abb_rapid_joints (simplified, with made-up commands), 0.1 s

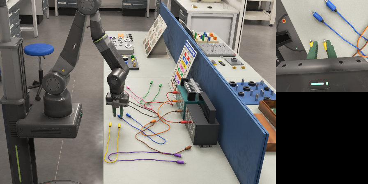R joints 5 31 116 20 33 -101, 376 -46 922, 4 19 -98, 98 -19 0, 24. Torso joints 507. Base. Camera 420 -1662 1786, 3 91 -41, 100 -2 3
MoveAbsJ [4.9,30.8,116.1,20.4,33.4,-101.1], v10, fine, tool0;
g_MoveTo 23.5;
Set_torso [506.9];
Set_base [0.0,0.0,0.0];

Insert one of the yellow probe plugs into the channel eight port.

MoveAbsJ [7.4,29.3,119.9,19.6,33.2,-111.7], v300, fine, tool0;
g_MoveTo 26.5;
